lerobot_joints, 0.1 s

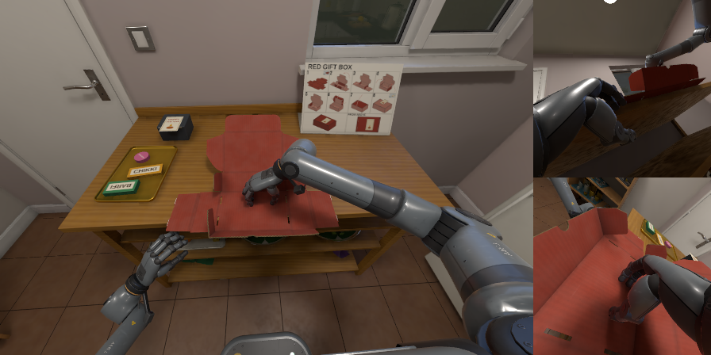R joints 43 43 -50 106 76 -62 -26, 520 -19 869, 0 0 -100, 13 99 0, 54, tips 17 14 123, 27 83 124, 6 84 124, -16 85 121. L joints -16 31 -20 72 -9 77 33, 412 241 794, 66 -72 -21, -14 16 -98, 52, tips 17 -12 124, 27 -80 124, 6 -81 125, -16 -81 121. Torso joints 651. Base. Head -4 47. Camera 126 -5 1406, 68 -5 -73, -7 -100 0
{"right_j1.pos": 42.6, "right_j2.pos": 43.3, "right_j3.pos": -50.3, "right_j4.pos": 106.4, "right_j5.pos": 76.0, "right_j6.pos": -62.5, "right_j7.pos": -25.8, "right_grip.pos": 56, "right_thumb_x.pos": 17.1, "right_thumb_y.pos": 13.5, "right_thumb_z.pos": 123.1, "right_index_x.pos": 26.9, "right_index_y.pos": 83.2, "right_index_z.pos": 124.4, "right_middle_x.pos": 5.6, "right_middle_y.pos": 83.8, "right_middle_z.pos": 124.1, "right_ring_x.pos": -16.0, "right_ring_y.pos": 85.2, "right_ring_z.pos": 121.1, "left_j1.pos": -16.2, "left_j2.pos": 31.0, "left_j3.pos": -19.7, "left_j4.pos": 72.2, "left_j5.pos": -9.5, "left_j6.pos": 76.9, "left_j7.pos": 32.7, "left_grip.pos": 54, "left_thumb_x.pos": 17.1, "left_thumb_y.pos": -12.3, "left_thumb_z.pos": 123.6, "left_index_x.pos": 26.6, "left_index_y.pos": -79.9, "left_index_z.pos": 124.5, "left_middle_x.pos": 5.6, "left_middle_y.pos": -80.7, "left_middle_z.pos": 124.7, "left_ring_x.pos": -15.7, "left_ring_y.pos": -81.4, "left_ring_z.pos": 121.0, "t1.pos": 651.0, "forward.pos": 0.0, "left.pos": 0.0, "turn_left.pos": 0.0, "pan.pos": -4.1, "tilt.pos": 47.0}

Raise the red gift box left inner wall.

{"right_j1.pos": 41.2, "right_j2.pos": 43.1, "right_j3.pos": -50.6, "right_j4.pos": 104.9, "right_j5.pos": 76.6, "right_j6.pos": -61.1, "right_j7.pos": -28.0, "right_grip.pos": 60, "right_thumb_x.pos": 16.9, "right_thumb_y.pos": 10.4, "right_thumb_z.pos": 123.5, "right_index_x.pos": 26.6, "right_index_y.pos": 84.3, "right_index_z.pos": 124.5, "right_middle_x.pos": 5.6, "right_middle_y.pos": 84.3, "right_middle_z.pos": 124.3, "right_ring_x.pos": -16.4, "right_ring_y.pos": 85.0, "right_ring_z.pos": 121.1, "left_j1.pos": -13.8, "left_j2.pos": 30.7, "left_j3.pos": -20.2, "left_j4.pos": 70.8, "left_j5.pos": -9.4, "left_j6.pos": 75.5, "left_j7.pos": 33.2, "left_grip.pos": 54, "left_thumb_x.pos": 16.9, "left_thumb_y.pos": -11.8, "left_thumb_z.pos": 123.8, "left_index_x.pos": 26.2, "left_index_y.pos": -80.5, "left_index_z.pos": 124.4, "left_middle_x.pos": 5.6, "left_middle_y.pos": -80.9, "left_middle_z.pos": 124.7, "left_ring_x.pos": -15.9, "left_ring_y.pos": -81.2, "left_ring_z.pos": 121.0, "t1.pos": 650.0, "forward.pos": 0.0, "left.pos": 0.0, "turn_left.pos": 0.0, "pan.pos": -4.1, "tilt.pos": 47.1}
